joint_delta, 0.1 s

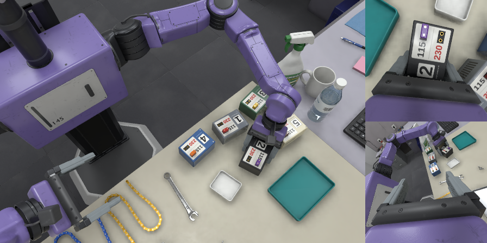R joints 112 53 92 106 133 70 -46, 431 -28 332, -12 87 -47, 95 -5 -32, 94. L joints 111 77 58 91 96 76 -82, 523 398 20, 18 -40 -90, -91 -41 0, 75. Torso joints 620. Camera 674 32 897, -39 24 -89, 59 81 -4

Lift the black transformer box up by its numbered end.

R505452497474475488476487 L530509508512481536505490
